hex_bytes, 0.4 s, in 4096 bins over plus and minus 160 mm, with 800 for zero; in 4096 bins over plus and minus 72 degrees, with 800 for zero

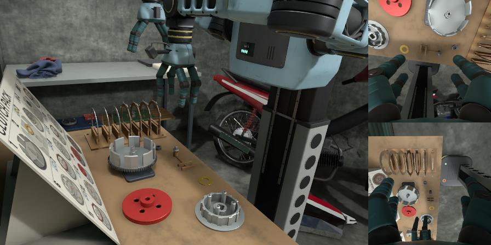R -103 91 875, 0 100 0, 87 0 49, 112, tips 19 -66 131, 19 66 131, -19 66 131, -19 -66 131. L -10 185 651, -1 100 0, -61 -1 79, 77, tips 19 46 131, 19 -47 132, -19 -47 132, -19 48 131. Base. Camera 391, 2 37 93, 100 -6 0

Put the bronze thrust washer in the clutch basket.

805802801800800800000800800800800800800800800800800800800755495B338037FE7279B18007468018008A38018008A380180075D801800800800
